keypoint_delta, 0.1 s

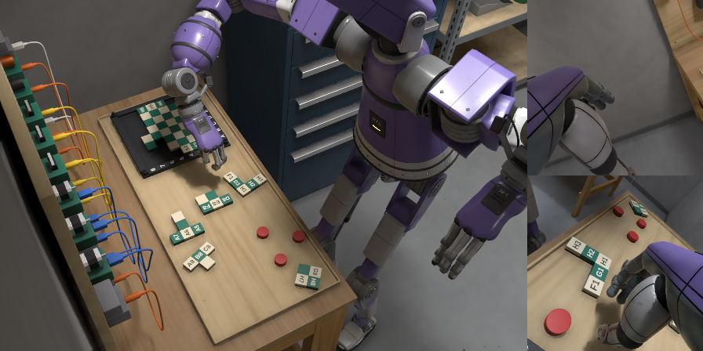R -109 1195 1032, 0 100 1, 59 1 -81, 34, tips 15 22 124, 23 71 125, 7 71 125, -10 40 66. L 347 826 538, 0 100 0, 76 0 65, 96, tips 15 12 123, 21 -106 124, 4 -106 125, -13 -107 122. Base. Camera 1260, 2 77 63, 100 -2 0

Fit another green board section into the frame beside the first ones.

R559506472501501493499500503t500500500i500500500m500499500r500500500 L500500500 B500500500
